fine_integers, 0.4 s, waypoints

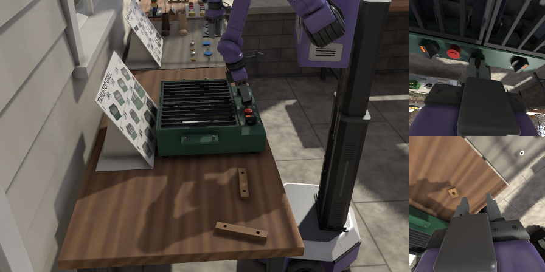R 479 -350 197, 0 0 -100, -48 -88 0, 42. L 306 167 136, -29 -5 -96, 19 -98 0, 11. Base. Camera 265 1513 814, 12 -84 -53, -99 -13 -2
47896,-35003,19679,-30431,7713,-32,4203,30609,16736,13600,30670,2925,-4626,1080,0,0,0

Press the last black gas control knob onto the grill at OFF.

47887,-35005,19673,-30431,7712,-31,4203,30779,16812,12622,30672,2927,-4626,0,-5,0,4
